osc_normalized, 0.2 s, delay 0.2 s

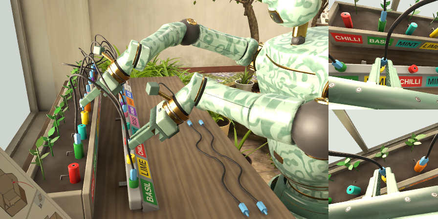R 794 -68 137, 75 -11 -65, -16 -99 -2, 13. L 668 131 92, 76 -13 -64, -17 -98 0, 13. Base. Camera 709 773 437, -17 -91 -37, -98 18 1

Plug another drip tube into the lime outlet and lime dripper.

[-0.013, 0.001, -0.006, 0.000, 0.000, 0.000, 0.99, -0.007, 0.003, -0.019, 0.000, 0.000, 0.000, 0.99, 0.000, 0.000, 0.000]
